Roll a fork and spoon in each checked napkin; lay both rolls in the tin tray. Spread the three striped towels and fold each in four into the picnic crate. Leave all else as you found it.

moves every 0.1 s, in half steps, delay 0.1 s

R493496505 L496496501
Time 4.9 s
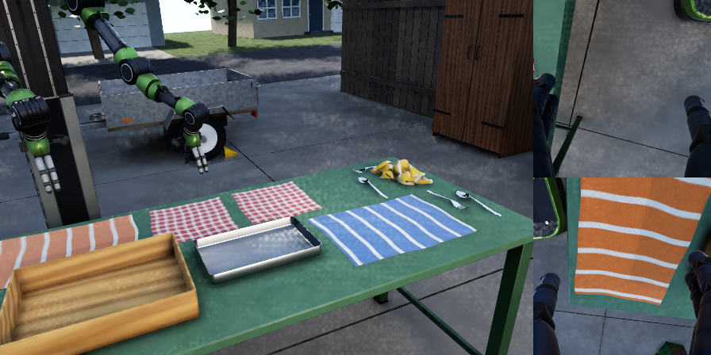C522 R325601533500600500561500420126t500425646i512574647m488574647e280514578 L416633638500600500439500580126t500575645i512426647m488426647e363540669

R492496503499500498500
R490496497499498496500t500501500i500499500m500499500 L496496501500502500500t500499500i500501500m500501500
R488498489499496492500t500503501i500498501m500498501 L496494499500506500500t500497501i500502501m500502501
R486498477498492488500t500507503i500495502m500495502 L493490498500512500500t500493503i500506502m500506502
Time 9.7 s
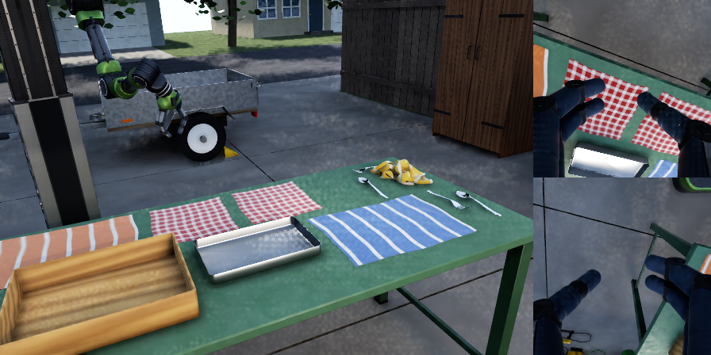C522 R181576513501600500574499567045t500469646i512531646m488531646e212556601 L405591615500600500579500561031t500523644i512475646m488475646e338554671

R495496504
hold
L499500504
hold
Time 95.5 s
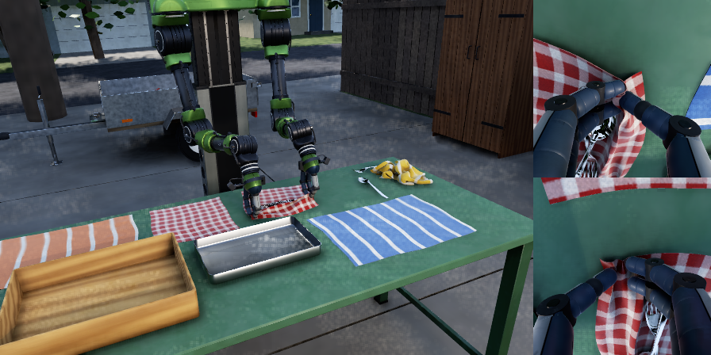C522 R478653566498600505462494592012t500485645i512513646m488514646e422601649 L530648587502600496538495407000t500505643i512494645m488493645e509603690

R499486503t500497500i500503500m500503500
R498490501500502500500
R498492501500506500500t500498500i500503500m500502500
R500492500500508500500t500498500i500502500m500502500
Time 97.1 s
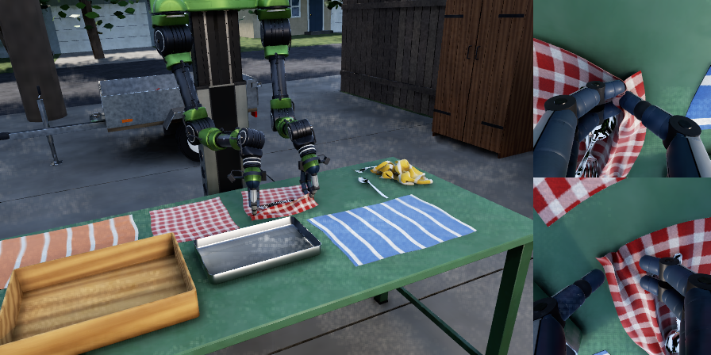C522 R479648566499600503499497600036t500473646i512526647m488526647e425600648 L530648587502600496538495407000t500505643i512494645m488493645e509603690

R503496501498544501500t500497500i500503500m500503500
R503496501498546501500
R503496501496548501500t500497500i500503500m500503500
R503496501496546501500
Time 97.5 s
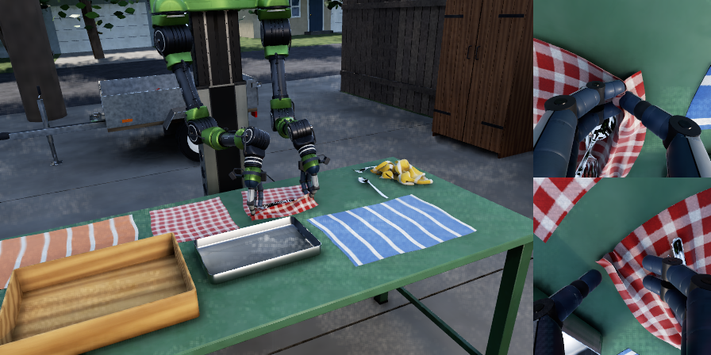C522 R479647566500600502524498597042t500470646i512529647m488529647e427599647 L530648587502600496538495407000t500505643i512494645m488493645e509603690

R503498501498540501500t500498500i500502500m500502500
R503498501497528499500
R501498502500518500500m500501500
hold
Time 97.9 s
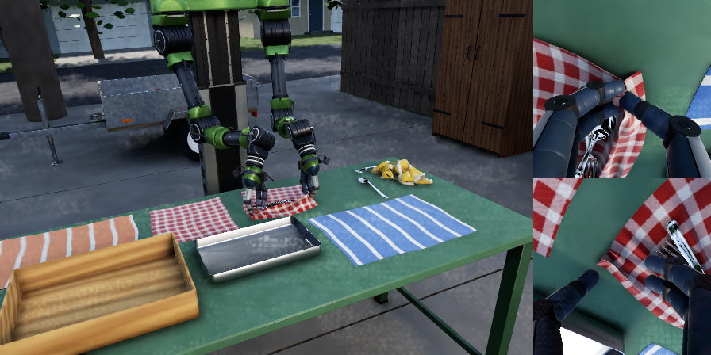C522 R480647565500600501546499589047t500467646i512531647m488531647e430598645 L530648587502600496538495407000t500505643i512494645m488493645e509603690

R498498501500504500500
hold
hold
hold
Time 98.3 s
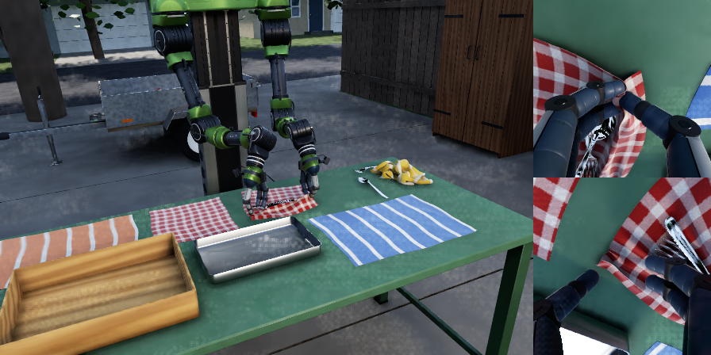C522 R480647566500600501550499587047t500467646i512531647m488532647e431597645 L530648587502600496538495407000t500505643i512494645m488493645e509603690

R499500503500484500500
R496500501500468500500t500501500i500499500m500499500
R496500501500454500500t500504499i500497499m500497499
R494498500500452500500t500501500i500499500m500499500
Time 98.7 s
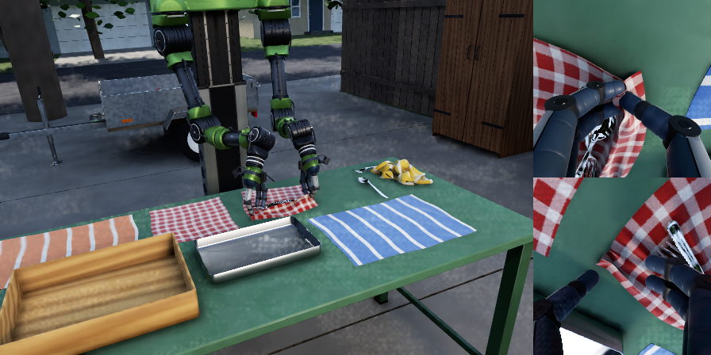C522 R480647565500600501541499591047t500468646i512531647m488531647e430598645 L530648587502600496538495407000t500505643i512494645m488493645e509603690

R496498499500452500500t500504499i500497499m500497499
R496498499497454499500t500500501i500501500m500501500
R496500499499456498500t500504500i500498500m500498500
R496500499499458498500t500500501i500499501
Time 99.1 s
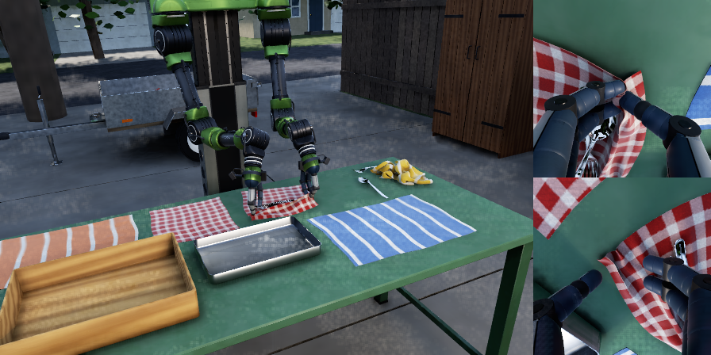C522 R479647565500600501515499599042t500470645i512529646m488530646e426600648 L530648587502600496538495407000t500505643i512494645m488493645e509603690

R494502502500462500500t500503499i500498500m500498500
R496502501500464500500t500499500i500501500m500501500
R496500501500466500500i500499500m500500501
R496500501500468500500t500499500
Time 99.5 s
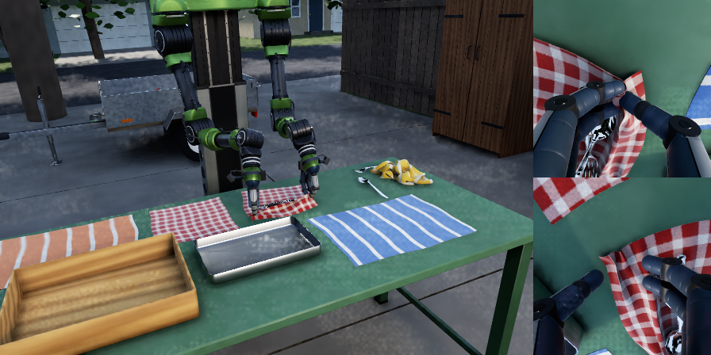C522 R478648565500600501492499600040t500472645i512529646m488529646e424601649 L530648587502600496538495407000t500505643i512494645m488493645e509603690

R496502501499470498500m500499500
R498502501499474498500
R498502501499478498500
R498502501500480500500m500499500
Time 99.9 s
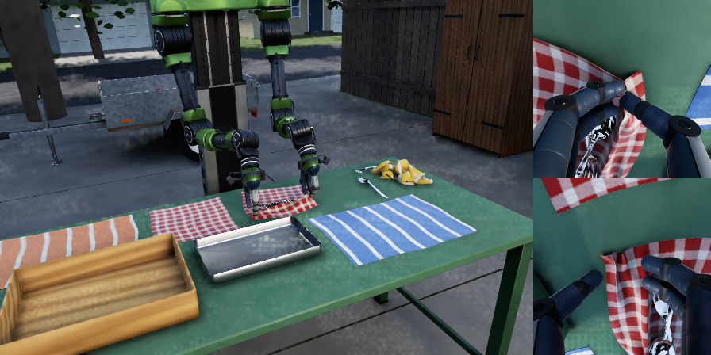C522 R478648565500600501476499597039t500471645i512528646m488528646e422602650 L530648587502600496538495407000t500505643i512494645m488493645e509603690

R496502501500484500500
R498502501500488500500
R498502501500492500500
R498504501
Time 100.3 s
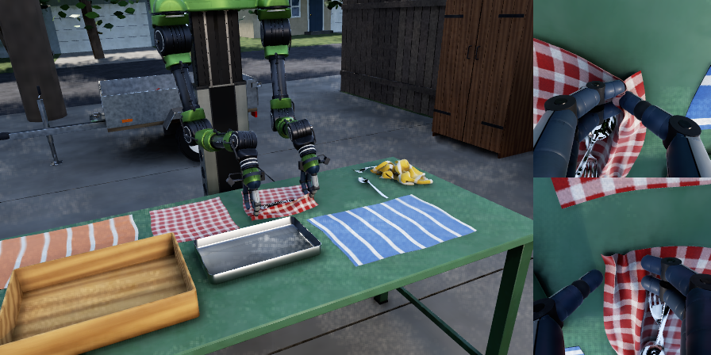C522 R478649565500600501467499594039t500471645i512528646m488527647e421602651 L530648587502600496538495407000t500505643i512494645m488493645e509603690

R499506503
R499510503
R501514502
R501516502
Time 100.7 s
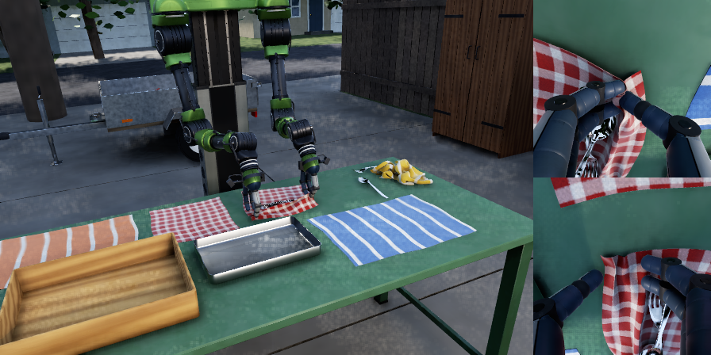C522 R478650565500600501466499594039t500471645i512527646m488527647e421602651 L530648587502600496538495407000t500505643i512494645m488493645e509603690

R501516502
R499516503
R499516503
R498514501
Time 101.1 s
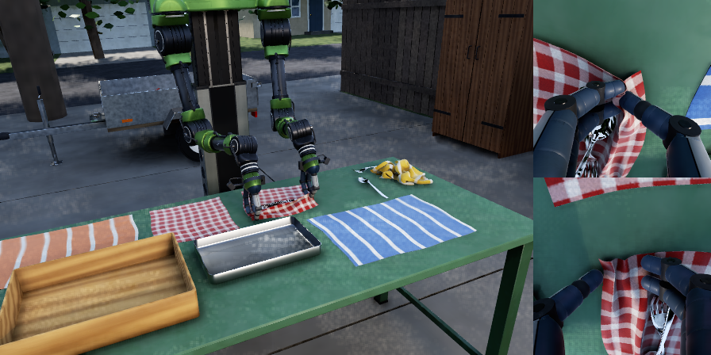C522 R478653565500600501466499594039t500471645i512527646m488527647e421602651 L530648587502600496538495407000t500505643i512494645m488493645e509603690

hold
R498508501
hold
hold
Rt500500501i500499501
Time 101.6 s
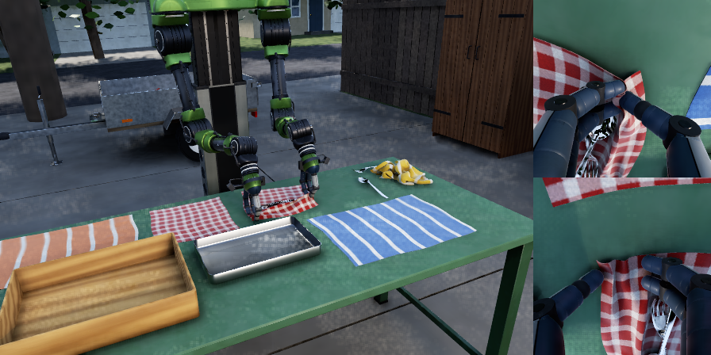C522 R478654565500600501466499594039t500472645i512528646m488527646e421602650 L530648587502600496538495407000t500505643i512494645m488493645e509603690

Ri500498501
hold
Rt500499501
hold
Ri500498500
Rt500502500i500498500m500499500
R497510503t500508498i500494499m500495499
Rt500513496i500490498m500490498
Rt500520493i500484496m500485496
